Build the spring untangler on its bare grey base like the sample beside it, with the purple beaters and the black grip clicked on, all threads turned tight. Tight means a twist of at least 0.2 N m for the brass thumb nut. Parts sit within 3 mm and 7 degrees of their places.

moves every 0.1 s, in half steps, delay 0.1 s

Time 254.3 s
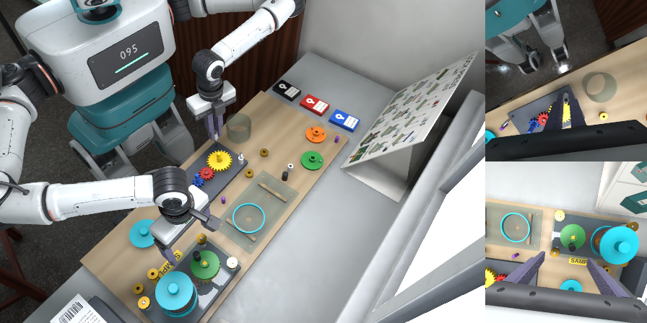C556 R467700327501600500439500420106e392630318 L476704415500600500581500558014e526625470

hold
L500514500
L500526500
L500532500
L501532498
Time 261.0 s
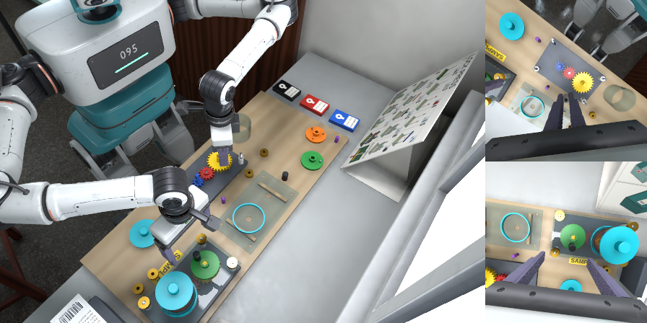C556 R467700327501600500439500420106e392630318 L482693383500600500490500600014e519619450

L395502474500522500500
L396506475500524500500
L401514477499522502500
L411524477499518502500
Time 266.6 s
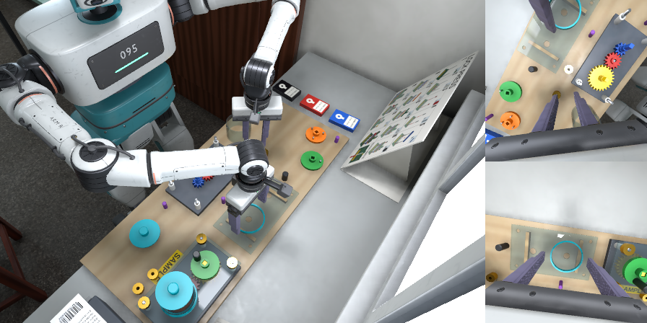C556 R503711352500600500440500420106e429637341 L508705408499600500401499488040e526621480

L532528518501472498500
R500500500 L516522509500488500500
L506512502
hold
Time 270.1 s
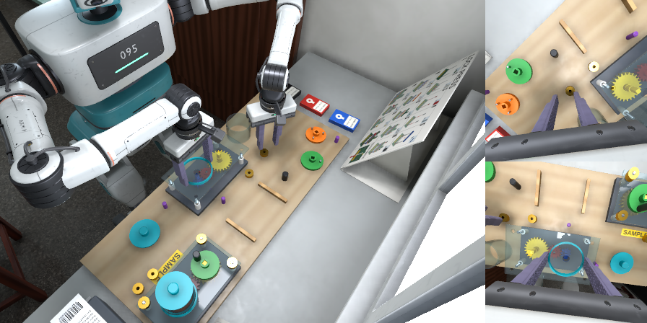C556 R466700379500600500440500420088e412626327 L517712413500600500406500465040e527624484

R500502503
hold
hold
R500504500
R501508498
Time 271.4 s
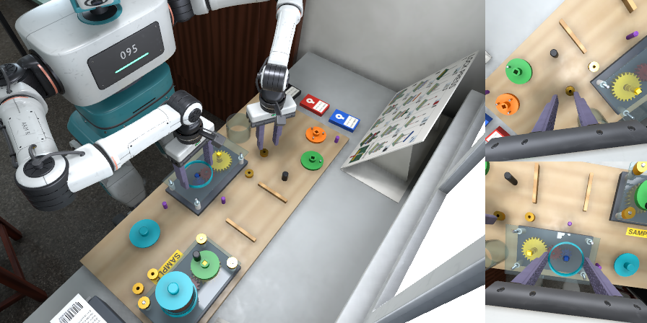C556 R466704380500600500440500420088e413629327 L517712412500600500406500465040e527624484

hold
hold
R500510500 L497500497500490500500
R500522500 L495502493500482500500
R500522500 L492504488500474500500
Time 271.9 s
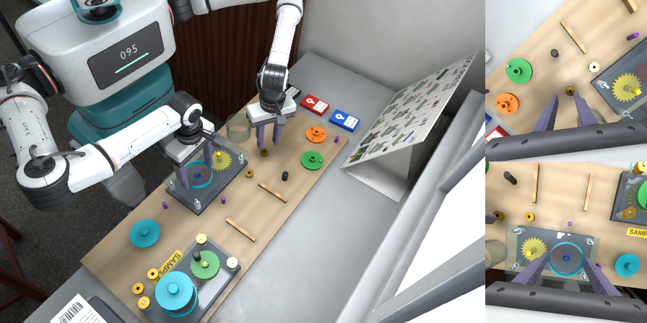C556 R466705380500600500440500420088e413630327 L516712412500600500407500462040e527624484

R500516500500500500513 L491506486501468498500
L492508491501474498500
R500502500 L494510495500484500500
hold
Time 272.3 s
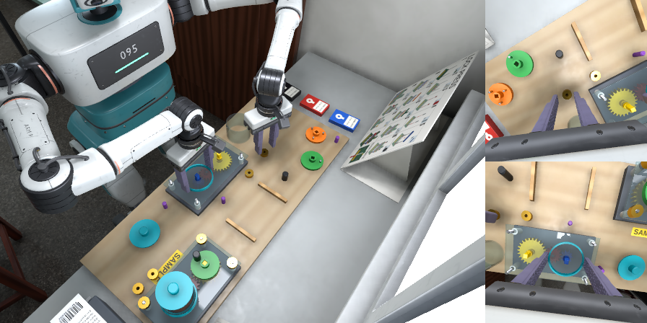C556 R466709379500600500440500420088e413632327 L515713410500600501417501444040e527625480

hold
hold
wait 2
R500498500
R500486500
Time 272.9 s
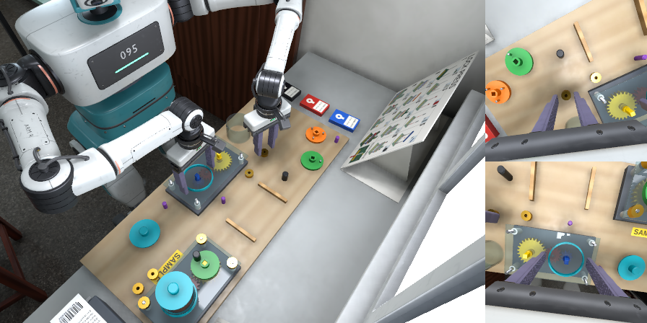C556 R466709380500600500440500420101e413632327 L514714410500600500419500442040e527625480

R500470500
R498450499
R497438492500500500460
R486448464500504500460
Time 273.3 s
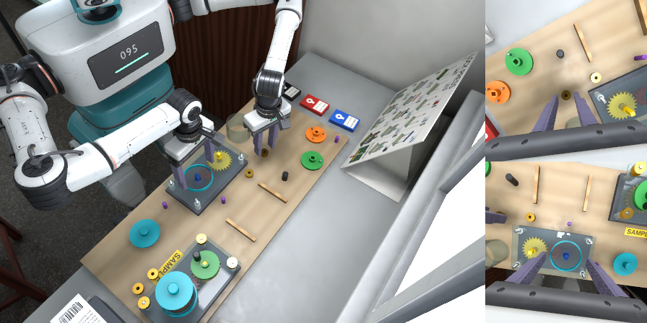C556 R466701379500600500440500420101e412629327 L514714410500600500419500442040e527625480

R475464435500508500460
R468482418500508500500
R463494412500508500460
R463502409500510500464
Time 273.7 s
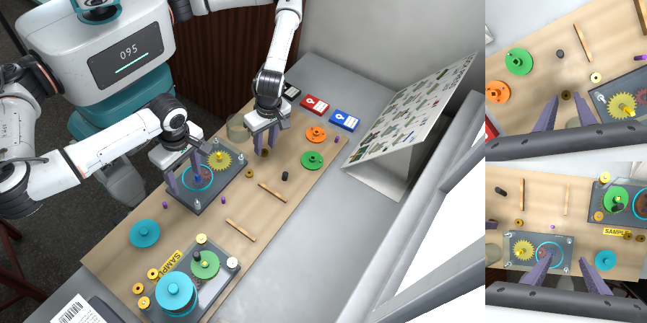C556 R460694365501600500436500423061e401625321 L514714410500600500419500442040e527625480

R464508407499510502500e423504475
R464512407499508502500e432504483
R466514409499508502500
R463520409499510502500
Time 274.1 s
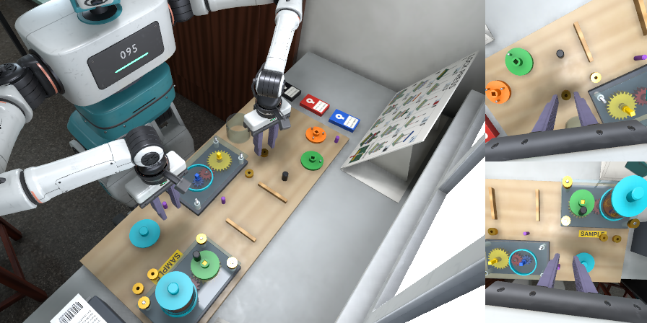C556 R451696344500600500431500428033e384627316 L514714410500600500419500442040e527625480

R463522409500510500500
R465524410500508500500
R466528411499508502500
R466534414499510502500
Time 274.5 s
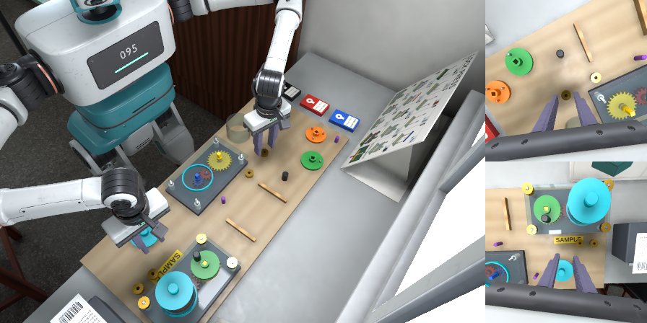C556 R443701324500600501426501433033e370631314 L514714410500600500419500442040e527625480

R468538418498510499500
R473540431498506499500
R480540447499504502500
R490532469e496506499
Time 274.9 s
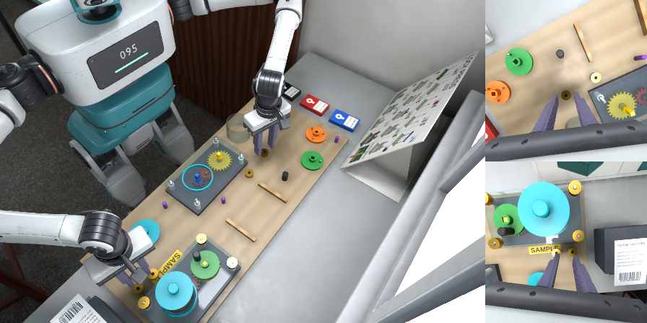C556 R436710307500600501422501437033e362635315 L514714410500600500419500442040e527625480

R495522488498502499500e496502499
R498512496e496500499
hold
hold
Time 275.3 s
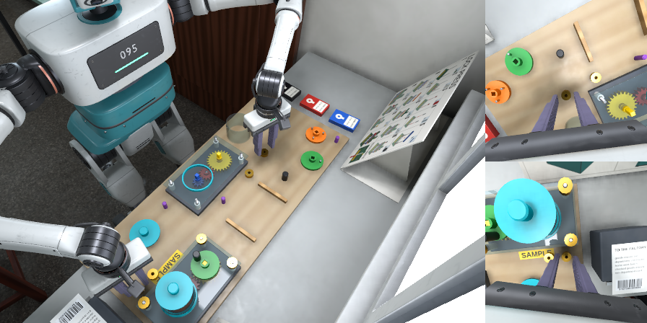C556 R435714304500600500421500438033e361636315 L514714410500600500419500442040e527625480

hold
R500504500500514500500 L500508500500490500500
R500510497500526500500 L500518500500480500500
R500518497500520500500 L500520500500482500500
R498520499 L500516500500488500500e500500494
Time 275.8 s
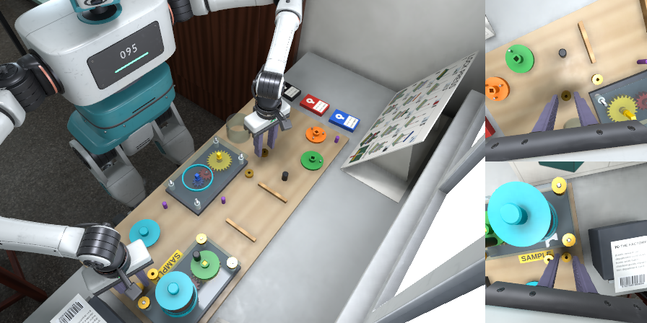C556 R435715304500600500416500446033e361636315 L514716410500600500423500436040e527626480

R497518500 L500514500
R500512500 L500510500498498499500
R502506501
L502502501
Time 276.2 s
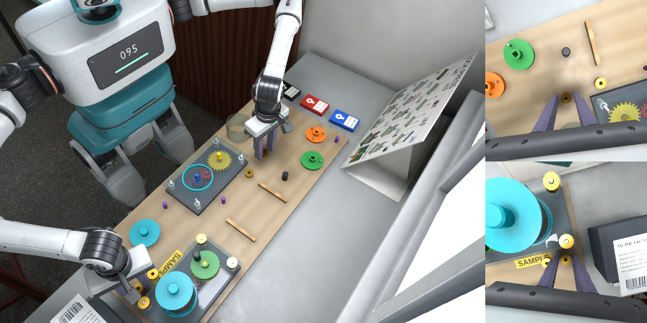C556 R435719304500600500414500449033e362638315 L514719409500600500427500432040e527626479

hold
R500500500500500500480 L500500500500500500473
hold
hold
hold
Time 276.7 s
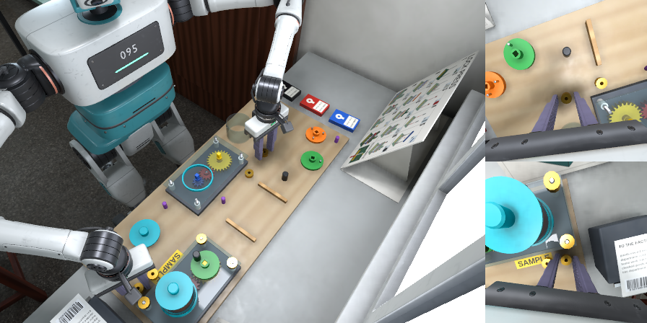C556 R435719304500600500414500449033e362638315 L514719410501600500427500432040e527626479

hold
hold
R500498500 L500498500
R500484503 L500486500
R501466508500496500500 L497468497500498500500
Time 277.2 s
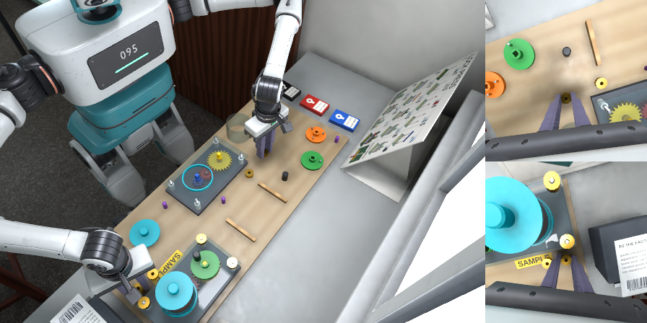C556 R435719304500600500414500449025e362638315 L514719410501600500427500432024e527626479

R503448532500484500500 L484444491500488500500
R508438558499472502500 L472430483500476500500
R512446572499466502500 L465436480502470501500
R512458577502462501500 L460452478502466501500
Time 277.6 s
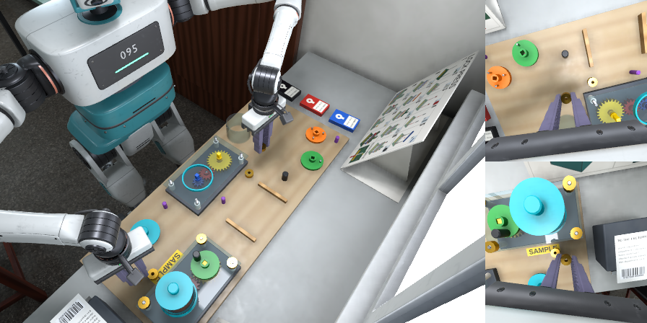C556 R436708311500600499420500439025e361634315 L511708408501600500434500425024e527621479

R513468578503462500500e521478500 L457464476500464500500
R512474580502462501500e525482498 L457472476500466500500e491474468
R512476580502464501500e530488500 L463484478500468500500e491478468
R512480580502464501500 L468496479499472502500
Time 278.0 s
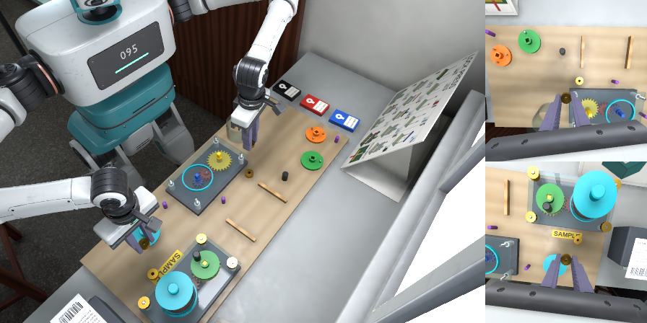C556 R439701329500600499441499419025e365630314 L502699403501600500456500410024e525616472

R512484580501462498500 L478512486499480502500
R513486578501462498500 L488526492500490500500
R513488578502462501500 L494524498500496500500
R513490578502462501500 L498516499
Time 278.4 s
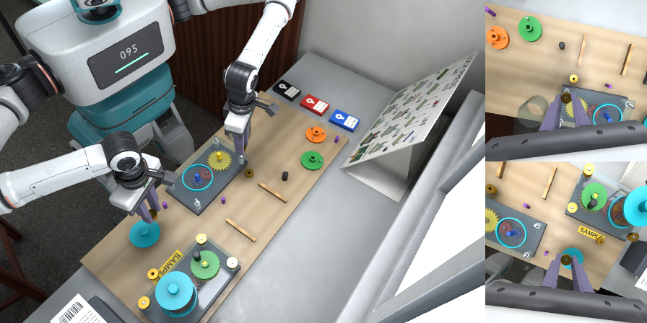C556 R442697346501600500467500406025e374628315 L497701400500600500470500404024e524615467

R512494580501464498500 L500510500
R512498577501464498500 L500508500
R512506574500464500500e559492515 L500508500
R510516570502468501500 L500508500
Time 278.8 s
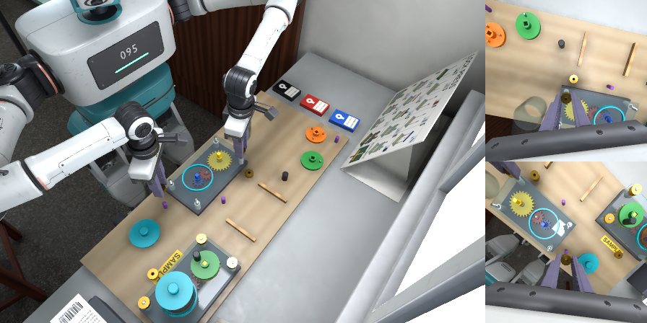C556 R445695364500600500495500400025e387627316 L496704399500600500471500404024e524617466

R507528549502478501500
R504534525501488498500
R502528510501494498500
R500518503
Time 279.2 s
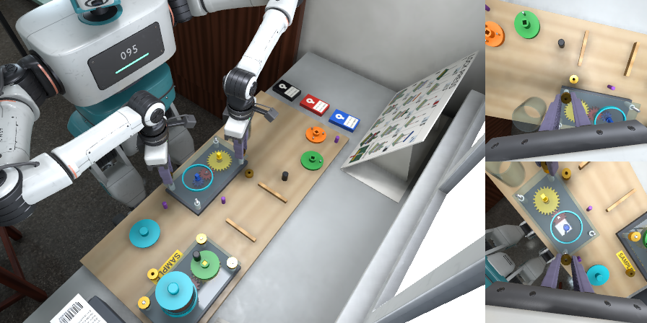C556 R447701375500600500513500401025e397629319 L496705399500600500471500404024e524617466

R500510500
R500508500
R500508500
R500506500
